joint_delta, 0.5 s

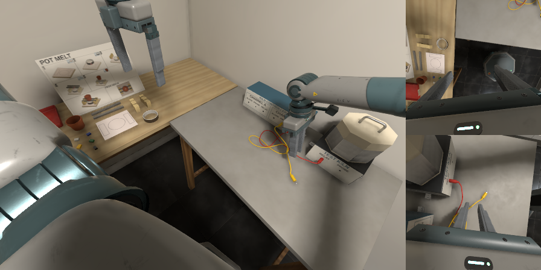R joints 99 3 -117 75 -76 86 -7, 631 -40 955, -9 -33 -94, -96 27 0, 27. L joints 1 115 21 123 -57 93 -141, 382 437 1244, 0 0 -100, 0 -100 0, 128. Torso joints 760. Camera 119 47 1482, 54 37 -76, 57 -82 0

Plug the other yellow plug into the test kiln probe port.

R500555485564557470719500 L500501501499501501499500 T499
